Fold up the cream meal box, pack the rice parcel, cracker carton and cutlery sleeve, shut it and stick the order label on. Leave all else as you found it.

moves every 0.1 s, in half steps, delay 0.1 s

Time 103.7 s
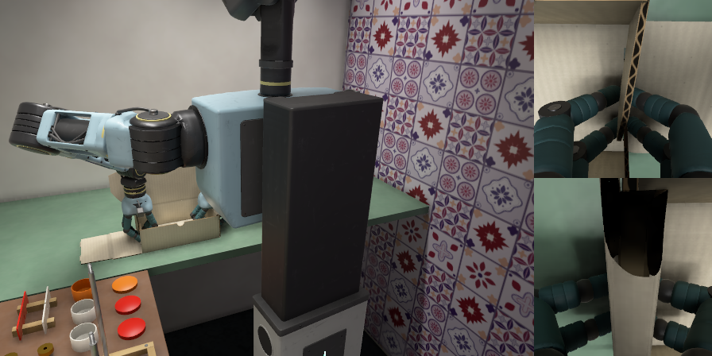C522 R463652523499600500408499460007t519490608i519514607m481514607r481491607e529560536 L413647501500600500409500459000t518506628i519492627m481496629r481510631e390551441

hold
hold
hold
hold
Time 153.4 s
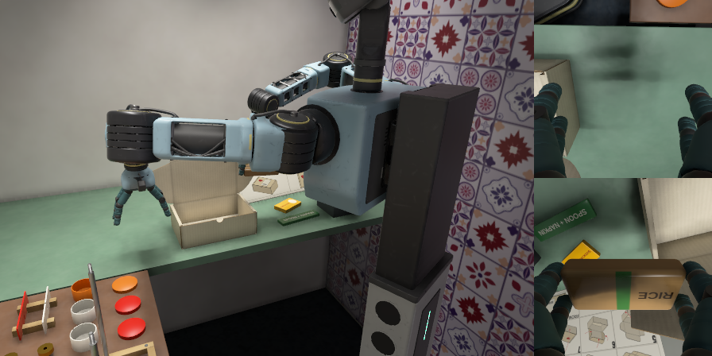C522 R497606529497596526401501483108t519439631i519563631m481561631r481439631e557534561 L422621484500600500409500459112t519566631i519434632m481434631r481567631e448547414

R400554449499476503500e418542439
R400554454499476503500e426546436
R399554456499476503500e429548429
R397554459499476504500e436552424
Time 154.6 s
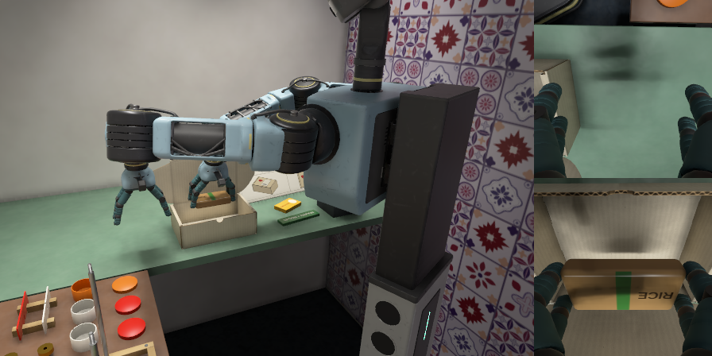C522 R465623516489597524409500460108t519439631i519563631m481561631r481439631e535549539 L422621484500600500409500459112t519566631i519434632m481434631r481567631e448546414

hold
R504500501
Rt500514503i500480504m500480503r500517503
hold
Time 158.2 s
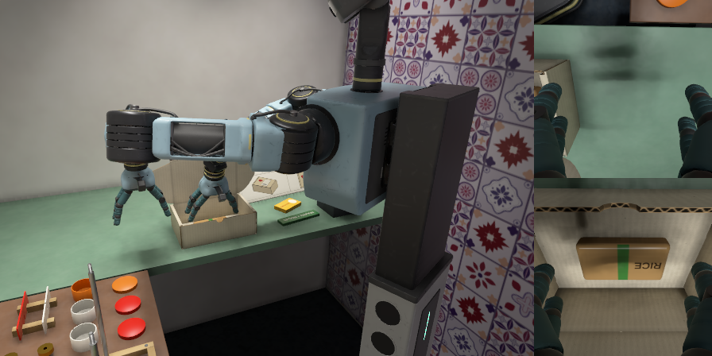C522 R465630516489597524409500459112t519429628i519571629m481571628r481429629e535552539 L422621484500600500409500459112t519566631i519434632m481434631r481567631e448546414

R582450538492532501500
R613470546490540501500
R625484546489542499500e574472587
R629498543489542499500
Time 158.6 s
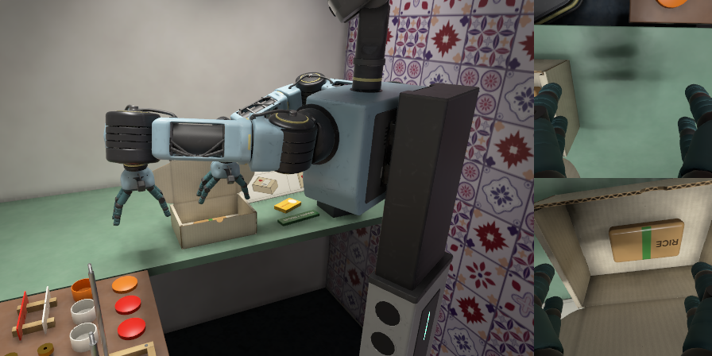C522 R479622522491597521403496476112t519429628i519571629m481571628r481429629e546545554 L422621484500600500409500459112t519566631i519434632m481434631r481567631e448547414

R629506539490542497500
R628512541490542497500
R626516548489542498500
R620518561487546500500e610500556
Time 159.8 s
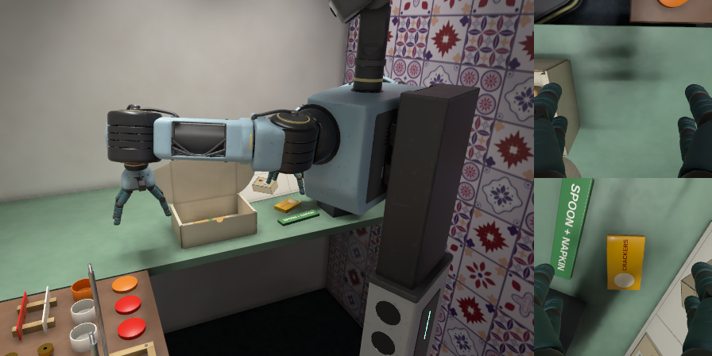C522 R526629559500600500424500565112t519429628i519571629m481571628r481429629e596547576 L422620484500600500409500459112t519566631i519434632m481434631r481567631e448547414

hold
hold
R501526497t500504502i500491502m500495503r500507502
R501552496500498500500t500510503i500485502m500489503r500513502
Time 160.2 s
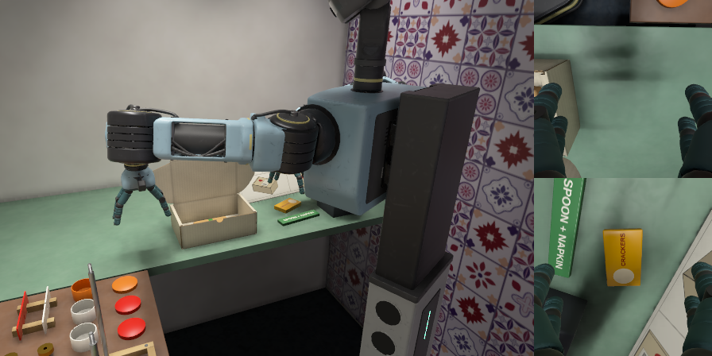C522 R526629559500600500425500566112t519429628i519571629m481571628r481429629e596547576 L422621484500600500409500459112t519566631i519434632m481434631r481567631e448547414

R501564496i500488502m500489503
R501554497t500513501i500486501m500489501r500514501
R499532498t500513500i500488500m500487500r500513500
R501514497t500512500i500488500m500488500r500513500
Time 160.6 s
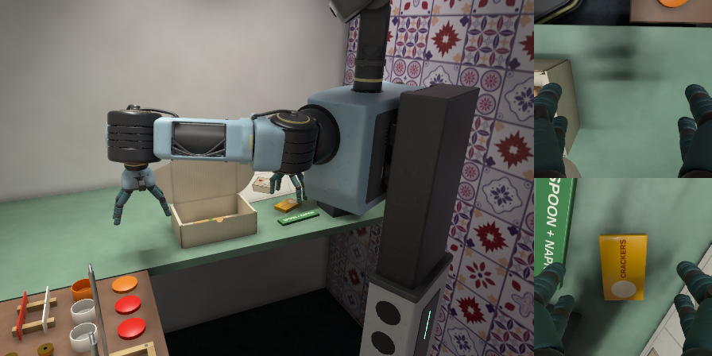C522 R526640559501600500425501566095t519443631i519554631m481558631r481445631e593552576 L422621484500600500409500459112t519566631i519434632m481434631r481567631e448547414

Rt500512500i500490500m500488500r500511500
Rt500506500i500495500m500490500r500505500
Rt500505500i500496500m500495500r500504500
R502502499t500501500i500499500m500499500r500502500
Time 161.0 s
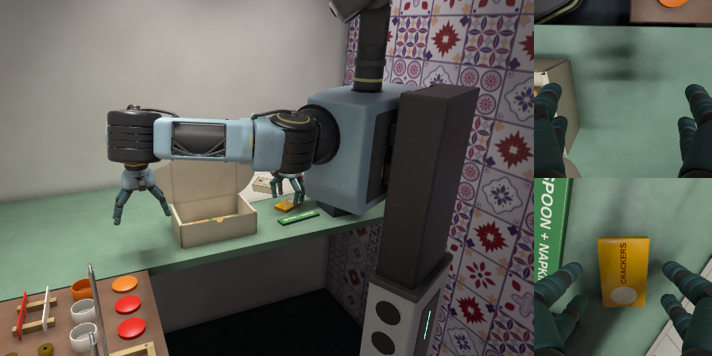C522 R526641559500600500424500566072t519456631i519544631m481545631r481456631e592552576 L422621484500600500409500459112t519566631i519434632m481434631r481567631e448547414

R502512499t500505500i500493500m500495500r500508500
R502526499t500501500i500499500m500499500r500501500
R502534499m500498500
R502536499
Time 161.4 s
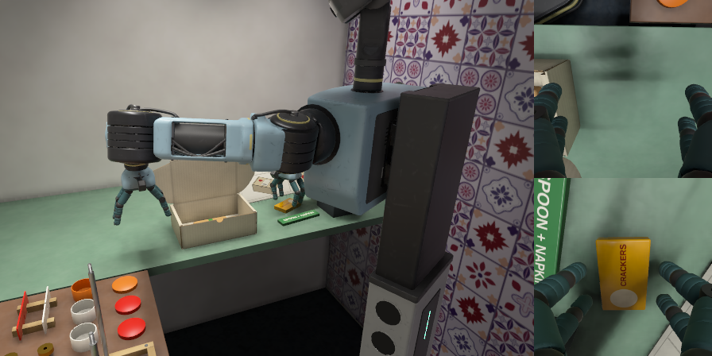C522 R526644559500600500425501566066t519459631i519541631m481542631r481460631e591554576 L422621484500600500409500459112t519566631i519434632m481434631r481567631e448547414

R502524499
hold
hold
hold
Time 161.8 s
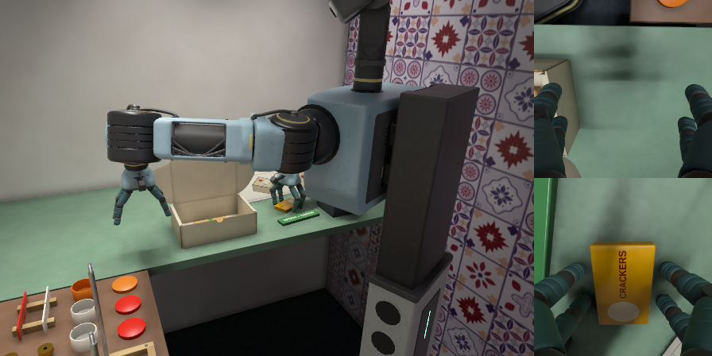C522 R526648559500600500424500566068t519458631i519542631m481542631r481458631e591555575 L422621484500600500409500459112t519566631i519434632m481434631r481567631e448547414

Rt500506500i500494500m500494500r500506500
Rt500512500i500488500m500488500r500512500
Rt500508500i500493500m500493500r500507500
Ri500494499m500494499r500507499
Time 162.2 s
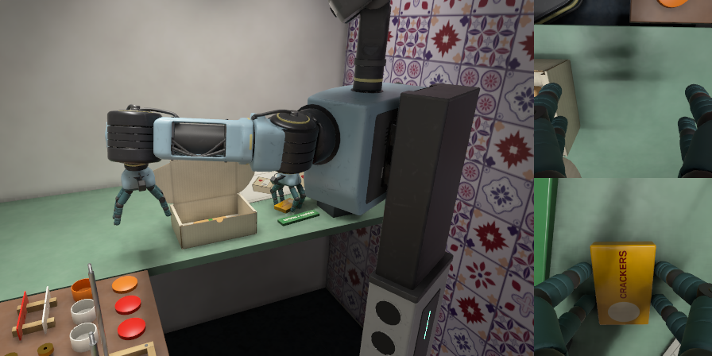C522 R526648559500600500424500566053t519466631i519535631m481535631r481466631e591555575 L422621484500600500409500459112t519566631i519434632m481434631r481567631e448547414

Rt500506499i500489498m500489498r500511498
Rt500510498i500484497m500484497r500516497
hold
R502492499r500514498
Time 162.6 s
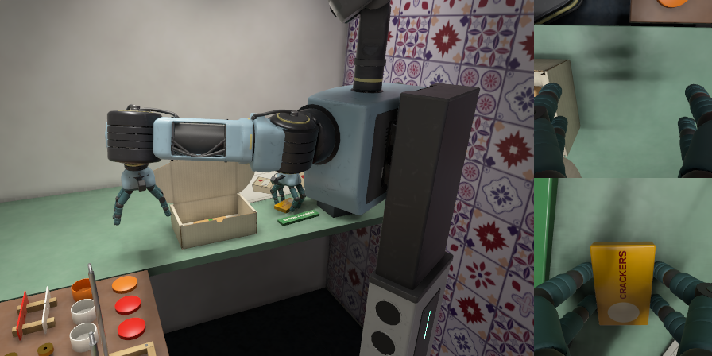C522 R526648559500600500425500566050t519468630i519533631m481533631r481468631e591555575 L422621484500600500409500459112t519566631i519434632m481434631r481567631e448547414

R502482499
R502460499
R497442492500496500500e505470503
R475442464500478500500
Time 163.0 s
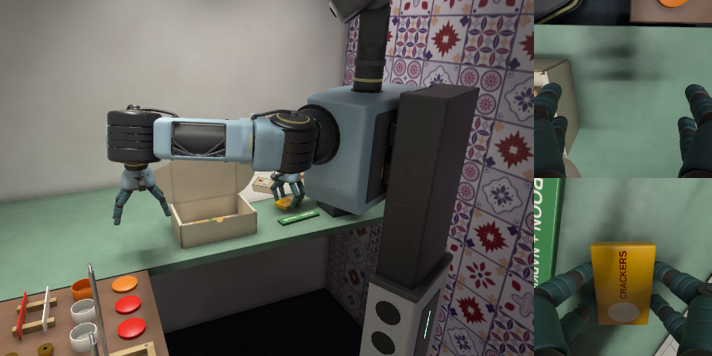C522 R526642559500600500424500565050t519468630i519533631m481533631r481468631e592553576 L422621484500600500409500459112t519566631i519434632m481434631r481567631e448547414

R452452432500458500500
R441456408500444500500
R446452402500440500500
R445444407500438500500e421474478
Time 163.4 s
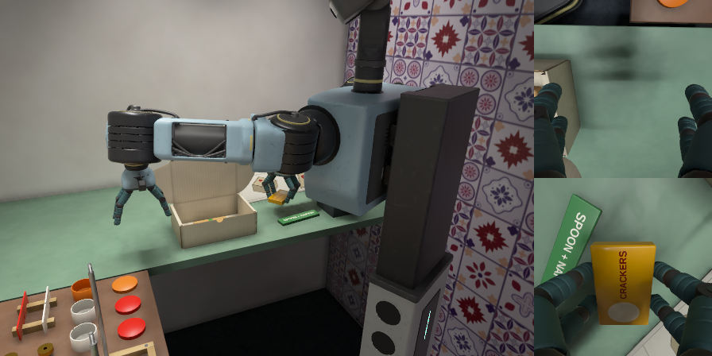C522 R516633545500600500408500539049t519468630i519533631m481533631r481468631e581549574 L422621484500600500409500459112t519566631i519434632m481434631r481567631e448547414

R439440413500440500500
R420444426500444500500
R403454438498450501500
R389472447498454501500
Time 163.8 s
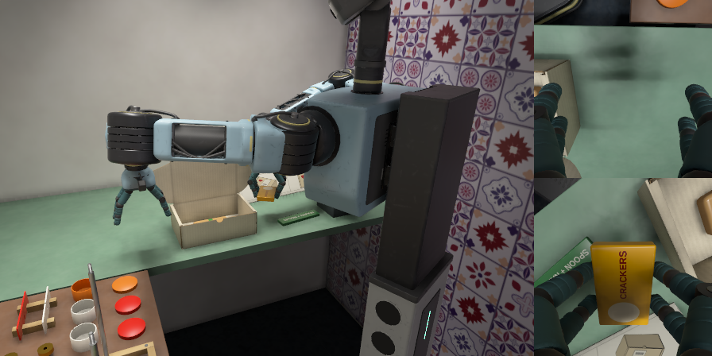C522 R502623531501600501400501504049t519468630i519533631m481533631r481468631e565546568 L422620484500600500409500459112t519566631i519434632m481434631r481567631e448547414

R383486453499458503500
R380498456499458503500e403520425
R380508456501458502500e407524413
R380514456501458504500e410528397
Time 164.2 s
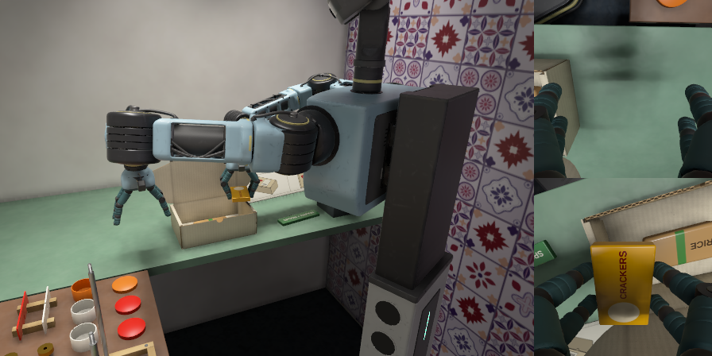C522 R480622523502600500403501477049t519468630i519533631m481533631r481468631e547549555 L422620484500600500409500459112t519566631i519434632m481434631r481567631e448546414

R388516458501460504500
R425510471501472504500
R466504486
hold
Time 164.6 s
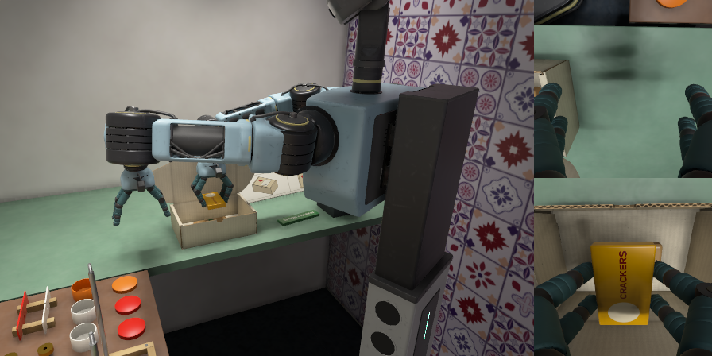C522 R464624516502600500409501459049t519468630i519533631m481533631r481468631e536553540 L421621484500600501409500459112t519566631i519434632m481434631r481567631e448547414

hold
hold
hold
R502500499501500502500
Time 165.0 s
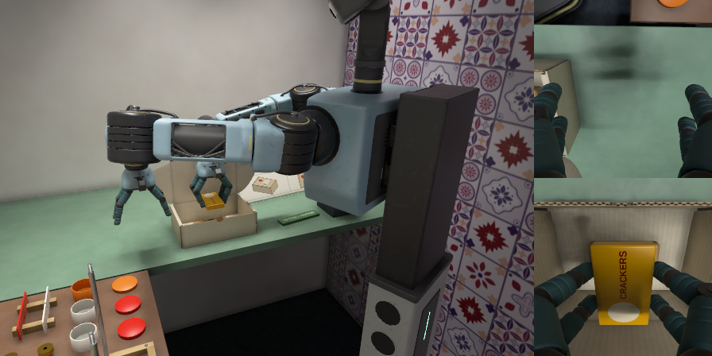C522 R464624517500600500409500459049t519468630i519533631m481533631r481468631e536553540 L422621484500600500409500459112t519566631i519434632m481434631r481567631e448547414

R503516501
R503546503
R505568503
R505574503
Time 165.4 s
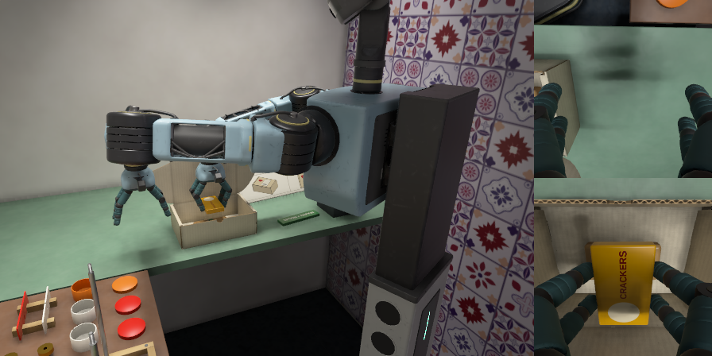C522 R464631517500600500409500459049t519468630i519533631m481533631r481468631e536557539 L422621484500600500409500459112t519566631i519434632m481434631r481567631e448547414

R504562501
R504544501
R504526501
hold
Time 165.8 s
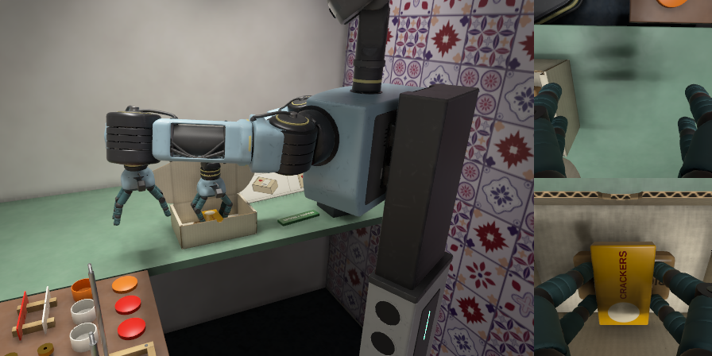C522 R464641517500600500409500459049t519468630i519533631m481533631r481468631e535563537 L422621484500600500409500459112t519566631i519434632m481434631r481567631e448547414

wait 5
R504498501
hold
hold
hold
Rt500504499i500493499m500493499r500507499
Rt500499500i500499500m500499500r500499500
Rt500498500i500502500m500502500r500498500
Rt500496500i500504500m500504500r500496500
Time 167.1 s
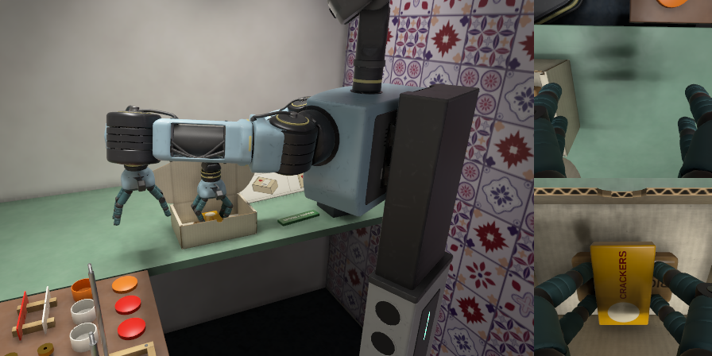C522 R465641517500600500409500459053t519466630i519534631m481534631r481466631e536563537 L422621484500600500409500459112t519566631i519434632m481434631r481567631e448547414

Rt500491500i500510500m500510500r500490500
Rt500491500
Ri500506500m500506500r500494500
Rt500498500
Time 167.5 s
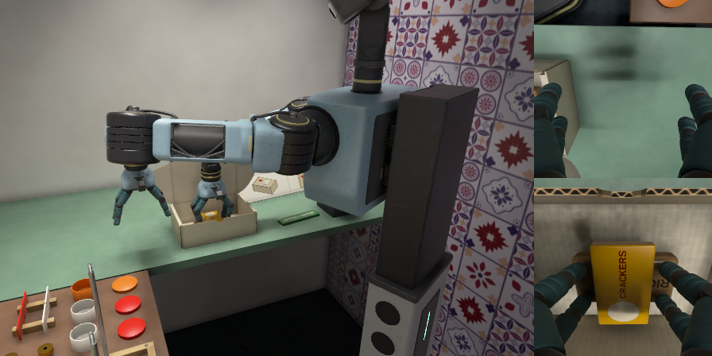C522 R465641517500600500409500459071t519456631i519543631m481543631r481457631e536563537 L422621484500600500409500459112t519566631i519434632m481434631r481567631e448547414

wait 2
R503496501
R503492501
R503484501
R504470499e499480503
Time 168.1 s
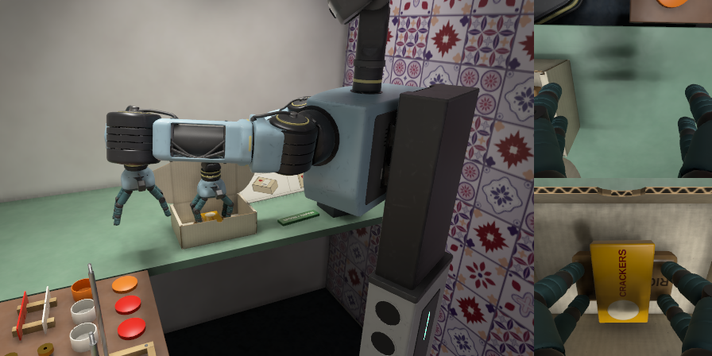C522 R464640517500600500409500459071t519456631i519543631m481543631r481457631e536562537 L422621484500600500409500459112t519566631i519434632m481434631r481567631e448547414

R504448499e498466507
R504422501
R521420506499488498500
R551438514499466498500
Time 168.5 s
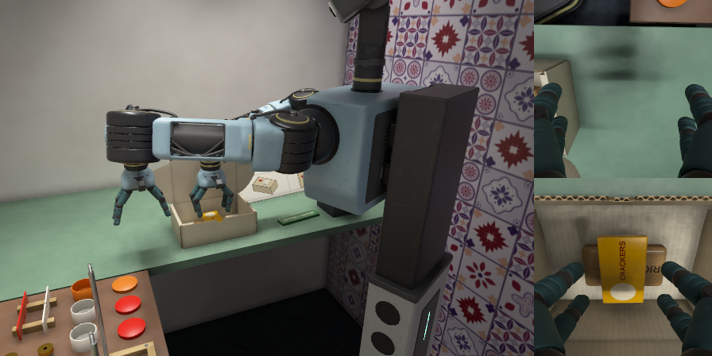C522 R465629517499600501410500457071t519456631i519543631m481544631r481457631e537555541 L422621484500600500409500459112t519566631i519434632m481434631r481567631e448547414

R579462522499446498500
R593478525500436500500
R596486529499434498500e563476574 Le499504504
R598490528499434498500
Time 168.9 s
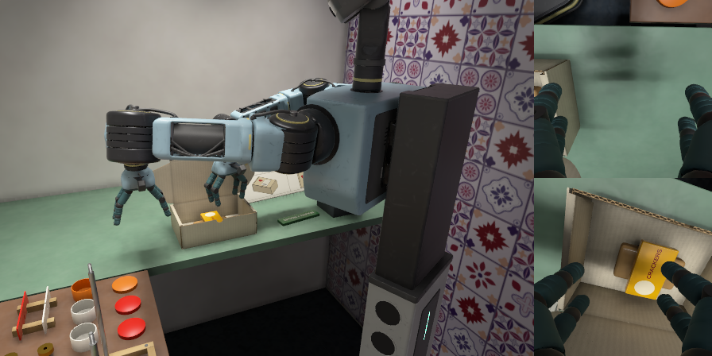C522 R480623522498600501430499428071t519456631i519543631m481544631r481457631e547550555 L422621484500600500409500459112t519566631i519434632m481434631r481567631e448547414

R598496528499432496500
R600500527499432496500
R600504527499432498500
R601506529499434498500
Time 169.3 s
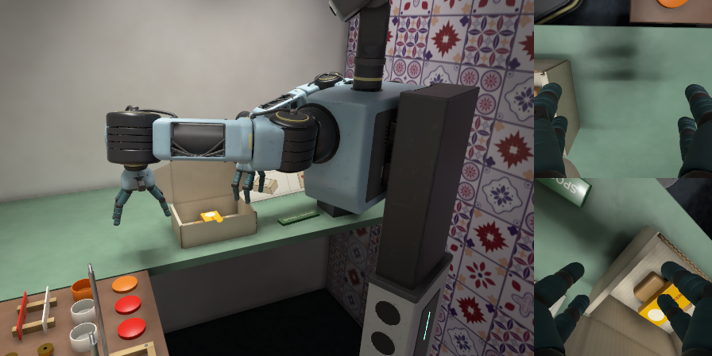C522 R497623527499600500466500406071t519456631i519543631m481544631r481457631e561547566 L422621484500600500409500459112t519566631i519434632m481434631r481567631e448547414

R601510529499434498500e579490539
R601514529501434497500 Le500494506
R600518527501432497500
R600520527501432497500
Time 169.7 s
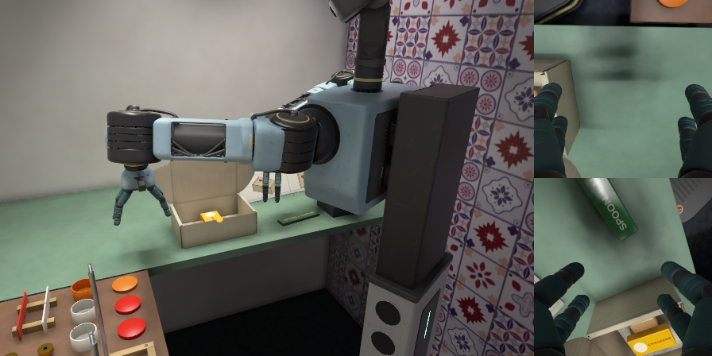C522 R515625532499600500507500400071t519456631i519543631m481544631r481457631e576546573 L422621484500600501409500460112t519566631i519434632m481434631r481567631e448546414

R601522529501432497500
R601522529499434498500
R583516520499446498500
R550510511499468498500
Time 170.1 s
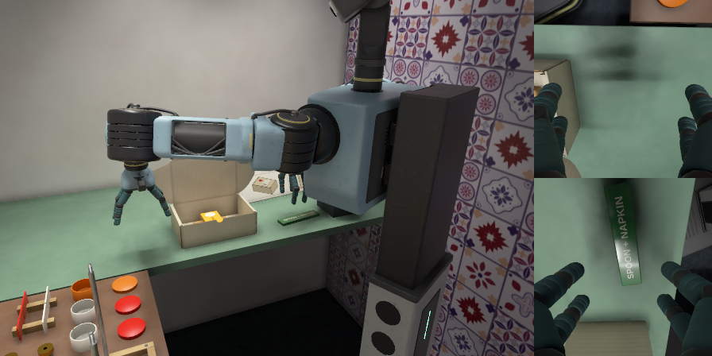C522 R532629537499600500545500411071t519456631i519543631m481544631r481457631e593547576 L422621484500600500409500459112t519566631i519434632m481434631r481567631e448546414

hold
hold
R500500500501500497500
hold
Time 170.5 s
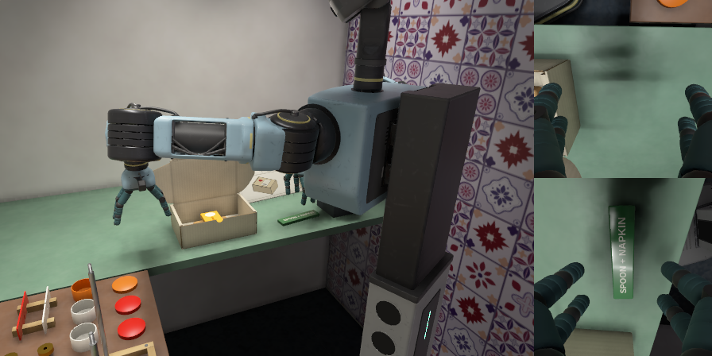C522 R534629537500600500550500414071t519456631i519543631m481544631r481457631e595547576 L422621484500600500409500459112t519566631i519434632m481434631r481567631e448546414

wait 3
L502498499
hold
hold
R504526499t500512500i500489500m500489500r500511500
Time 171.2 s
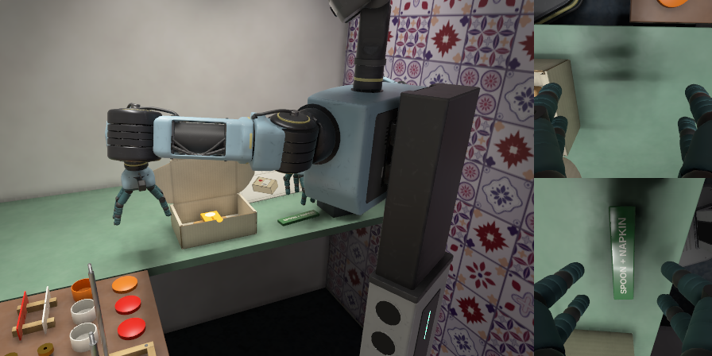C522 R534629537500600500550500414071t519456631i519543631m481544631r481457631e594547576 L422620484500600500409500459112t519566631i519434632m481434631r481567631e448546414

R504552501500498500500t500505500i500495500m500495500r500505500
R504564501t500504500i500496500m500496500r500504500
R504556501t500505500i500495500m500495500r500505500
R504546499
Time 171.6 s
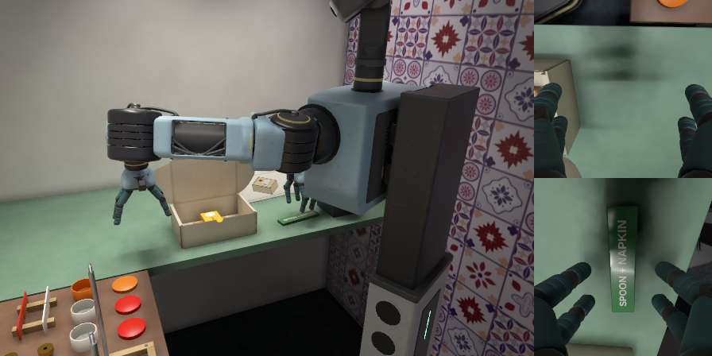C522 R534639538501600500551499414057t519464631i519537631m481537631r481463631e592552576 L422620484500600500409500459112t519566631i519434632m481434631r481567631e448546414

R504540499i500495500m500495500r500505500
R502538499t500503500i500494499m500494499r500506499e487516498
R502536499t500500501i500499500m500499500r500501500e487514498
R502524499e489510498
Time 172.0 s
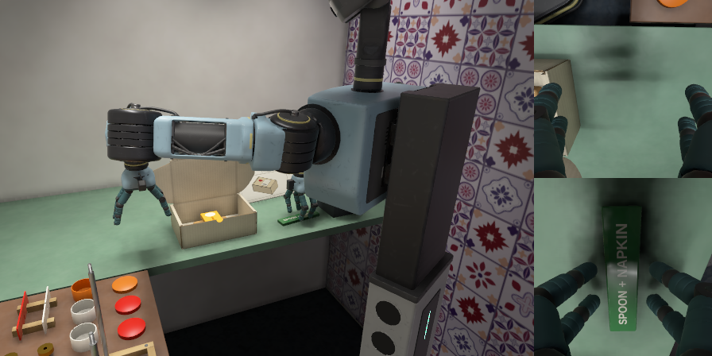C522 R534646537501600500551499414046t519469631i519531631m481531631r481469631e590555575 L422620484500600500409500459112t519566631i519434632m481434631r481567631e448546414

Rt500499500i500501500m500501500e496504499
hold
hold
hold
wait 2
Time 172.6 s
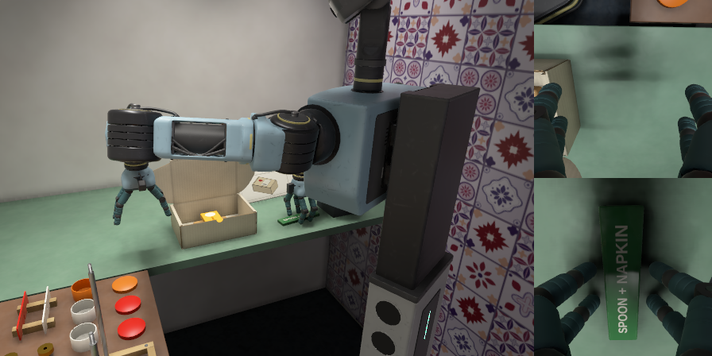C522 R534648538500600500551500414048t519468631i519532631m481532631r481468631e589555575 L422620484500600500409500459112t519566631i519434632m481434631r481567631e448546414

R500500500
hold
R499500498
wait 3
Rt500506500i500494500m500494500r500506500
Rt500512500i500488500m500488500r500512500
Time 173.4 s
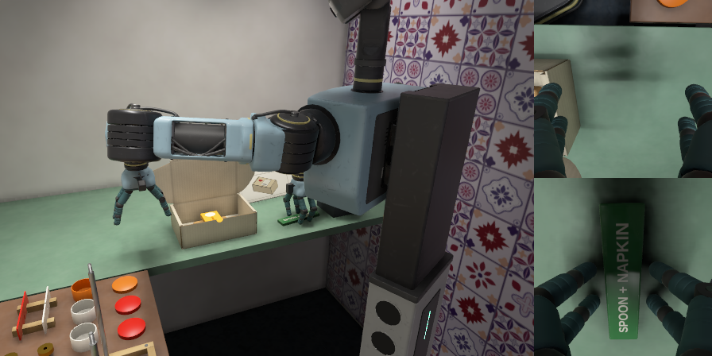C522 R534648537500600500551500414048t519468631i519532631m481532631r481468631e589556575 L422620484500600500409500459112t519566631i519434632m481434631r481567631e448546414

Rt500511500
Rt500503499i500495499m500495499r500505499
Rt500505498i500491497m500491497r500509497
Rt500509497i500485495m500486495r500514495
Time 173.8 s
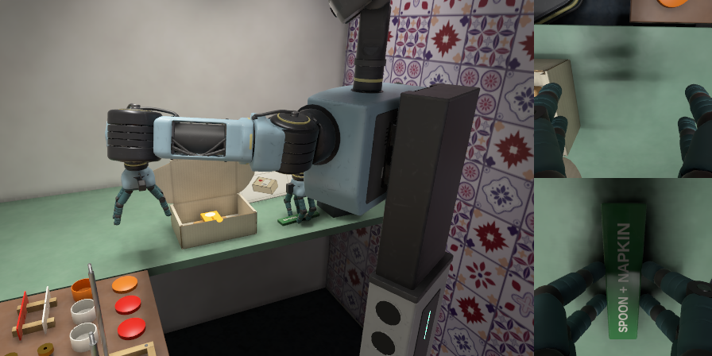C522 R534648537500600500551500414032t519476631i519524631m481524631r481476631e589556575 L422620484500600500409500459112t519566631i519434632m481434631r481567631e448546414

R502498499i500486496
R502492499
R502482499
R502460499
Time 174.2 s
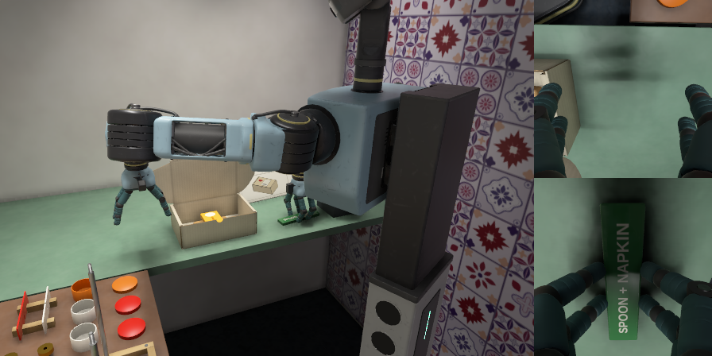C522 R534647537500600500551500414030t519477630i519523630m481523630r481477631e590555575 L422620484500600500409500459112t519566631i519434632m481434631r481567631e448546414

R497442497
R469428489
R439424481500502500500
R415424474500504500500e426468487
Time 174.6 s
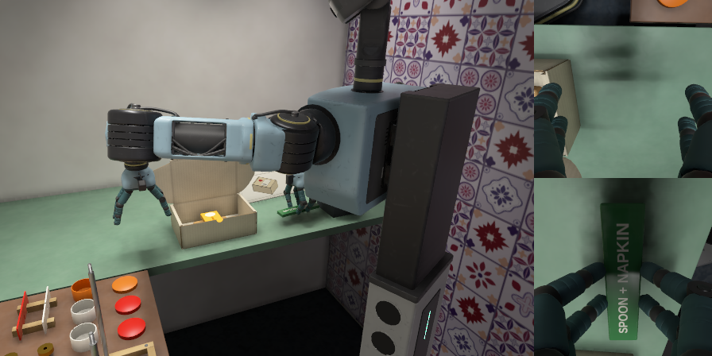C522 R531637536500600500551500414030t519477630i519523630m481523630r481477631e588550575 L422620484500600500409500459112t519566631i519434632m481434631r481567631e448546414

R408426470500506500500e418468481
R402434466500506500500e414472476
R397446465498506501500e409482468
R392466463
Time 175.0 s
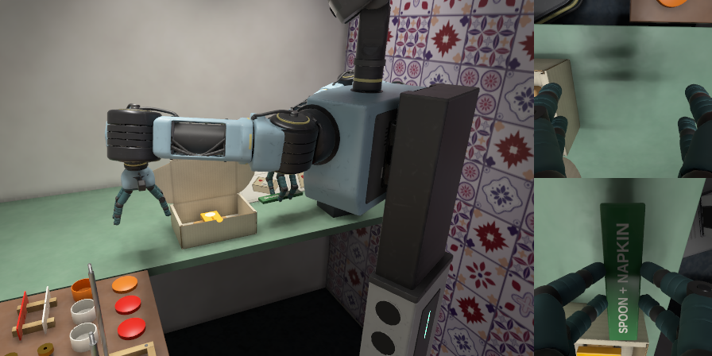C522 R514624531501600500548500412030t519477630i519523630m481523630r481477631e572545571 L422620484500600500409500459112t519566631i519434632m481434631r481567631e448546414

R388480462501506502500
R385492461
R385498461501506502500
R386506463499506503500e412518426
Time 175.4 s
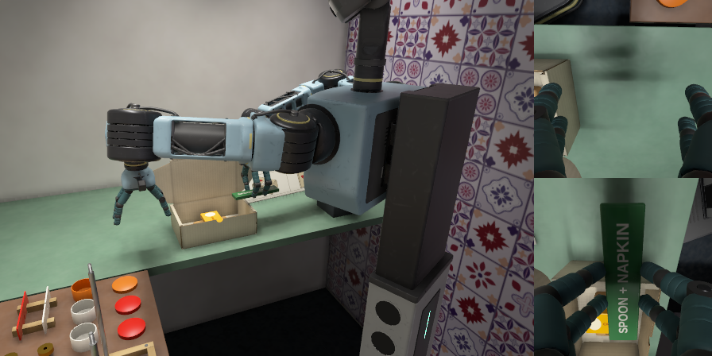C522 R493620524502600500545499411030t519477630i519523630m481523630r481477631e554547561 L422621484500600500409500459112t519566631i519434632m481434631r481567631e448546414

R387510464499506504500
R385518471501506504500
R392522480
R427518489501504504500
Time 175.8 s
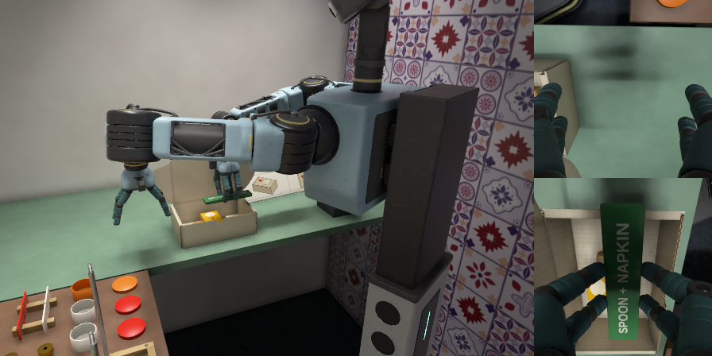C522 R471623518502600499542498409030t519477630i519523630m481523630r481477631e538552544 L422620484500600500409500459112t519566631i519434632m481434631r481567631e448546414

R467510496
hold
hold
hold
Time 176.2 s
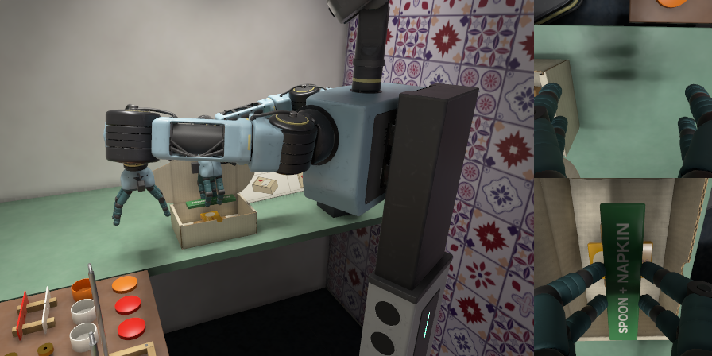C522 R464624517501600499541499409030t519477630i519523630m481523630r481477631e536554540 L422620484500600500409500459112t519566631i519434632m481434631r481567631e448546414

hold
R502500499501500502500
R504514499
R504538499
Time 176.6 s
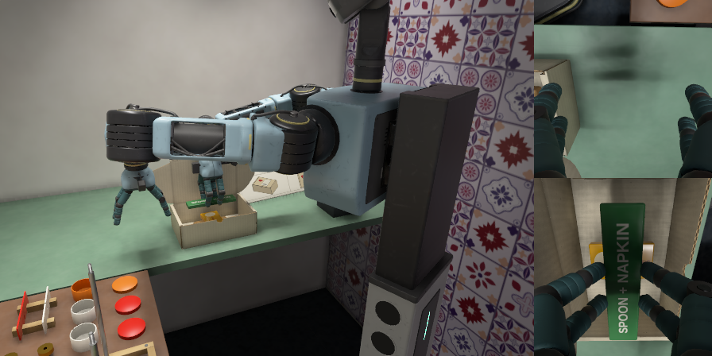C522 R464625517500600500541500409030t519477630i519523630m481523630r481477631e536554540 L422621484500600500409500459112t519566631i519434632m481434631r481567631e448546414

R504554499
R504554499
R504544499
R504532499
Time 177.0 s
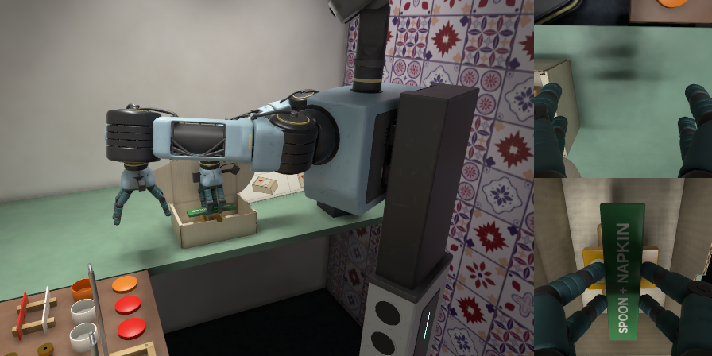C522 R464634517500600500540500409030t519477630i519523630m481523630r481477631e536560538 L422621484500600500409500459112t519566631i519434632m481434631r481567631e448546414

R503520501
hold
hold
hold
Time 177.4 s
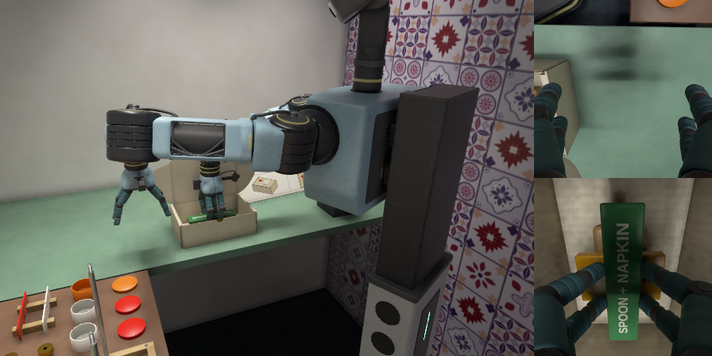C522 R464638517500600500541500409030t519477630i519523630m481523630r481477631e536561538 L422621484500600500409500459112t519566631i519434632m481434631r481567631e448546414

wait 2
R504498501
R506498500500498500500
hold
R504498501
hold
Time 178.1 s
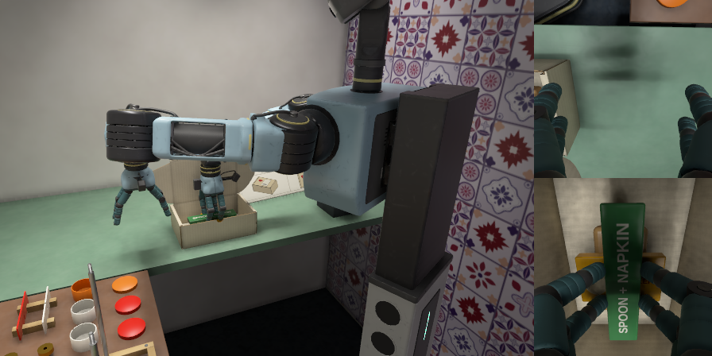C522 R464637517500600500541500409030t519477630i519523630m481523630r481477631e536561538 L422621484500600500409500459112t519566631i519434632m481434631r481567631e448546414

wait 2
Rt500504499i500493499m500494499r500507499
Rt500499500i500499500m500499500r500499500
Rt500498500i500502500m500502500r500498500
Rt500496500i500504500m500504500r500496500
Rt500491500i500509500m500509500r500492500
